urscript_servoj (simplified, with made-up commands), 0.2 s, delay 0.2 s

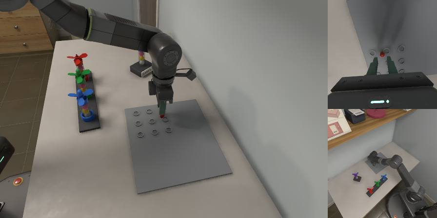R joints -29 59 54 0 67 17, 666 257 54, -1 0 -100, 21 -98 0, 26. Torso joints 400. Base. Camera 670 -244 573, 1 69 -72, 100 4 5
servoj([-0.4997, 1.0263, 0.9450, 0.0033, 1.1749, 0.2906])
rq_move(195)
set_torso([0.400])
set_base([0.000, 0.000, 0.0000])

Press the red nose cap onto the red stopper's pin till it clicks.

servoj([-0.4978, 1.0468, 0.9322, 0.0020, 1.1619, 0.2883])
